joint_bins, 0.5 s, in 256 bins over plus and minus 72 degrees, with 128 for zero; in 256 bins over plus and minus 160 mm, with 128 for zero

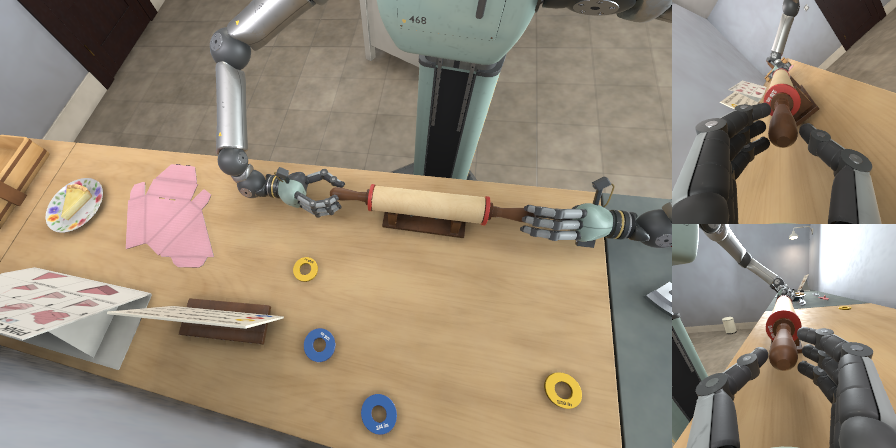R joints 44 56 -72 84 -47 67 107, 435 -151 80, -21 98 -1, 98 21 0, 39, tips 0 -28 145, 23 24 146, 0 29 147, -23 23 146. L joints -38 72 0 103 -27 63 66, 344 279 78, 21 -98 -4, -66 -11 -75, 38, tips 0 27 144, 23 -23 146, 0 -29 147, -23 -24 146. Torso joints 765. Base. Camera 776 148 806, -32 -32 -89, -42 89 -17

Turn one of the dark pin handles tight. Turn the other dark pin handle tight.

142 132 102 132 162 132 43 80 128 129 128 128 129 128 128 126 129 128 129 128 137 114 138 124 92 123 216 80 128 129 129 128 128 128 128 130 128 128 127 129 128 128 128 128
